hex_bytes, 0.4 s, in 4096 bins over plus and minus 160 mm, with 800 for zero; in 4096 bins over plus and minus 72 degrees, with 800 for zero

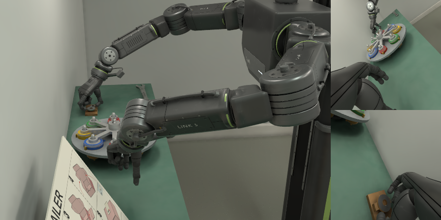R -265 623 1462, 0 100 0, -72 0 -69, 25, tips 13 13 91, 13 66 92, 5 36 63, -8 34 55, -18 33 50. L -81 542 891, 0 100 0, 46 0 -89, 62, tips 13 -2 105, 20 -77 106, 5 -77 105, -9 -34 55, -18 -33 50. Base. Camera 1419, 0 39 92, 100 -1 0

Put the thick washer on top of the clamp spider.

8037FF825800800800C5B80C82A80080F7C680180080D807800800800800800800800800800800800800396800800800800800800800800800800800800800800800800800800
